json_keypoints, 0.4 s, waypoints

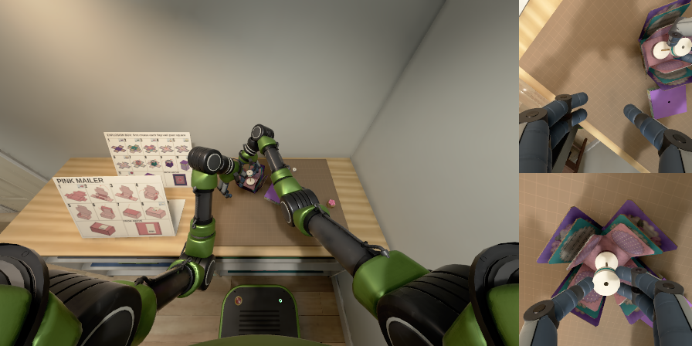R 662 51 111, 0 -1 -100, 33 -94 1, 25, tips 0 -22 145, 12 21 147, -12 20 146. L 496 102 213, 0 0 -100, 64 -77 0, 45, tips 0 32 146, 12 -30 146, -12 -30 147. Base. Head 0 52. Camera 111 1 807, 62 0 -79, 0 -100 0
{"right": {"points": [662.5, 52.0, 230.7, 654.7, 72.5, 110.5, 669.6, 29.7, 110.8], "thumb": [0.0, -21.9, 145.3], "index": [11.5, 20.7, 146.6], "middle": [-11.5, 20.4, 146.0]}, "left": {"points": [495.8, 102.0, 332.7, 517.0, 76.5, 212.8, 475.1, 126.5, 212.5], "thumb": [0.0, 31.9, 145.9], "index": [11.5, -30.3, 146.4], "middle": [-11.5, -30.4, 146.9]}, "base": [0.0, 0.0, 0.000], "head": [-0.002, 0.902]}

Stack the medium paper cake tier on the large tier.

{"right": {"points": [661.6, 50.8, 210.7, 656.6, 64.5, 90.6, 666.6, 35.5, 90.8], "thumb": [0.0, -16.9, 144.1], "index": [11.5, 15.2, 145.0], "middle": [-11.5, 17.8, 145.3]}, "left": {"points": [496.1, 101.9, 332.6, 517.1, 76.6, 212.8, 475.5, 126.2, 212.5], "thumb": [0.0, 31.8, 146.0], "index": [11.5, -29.8, 146.9], "middle": [-11.5, -30.6, 146.9]}}
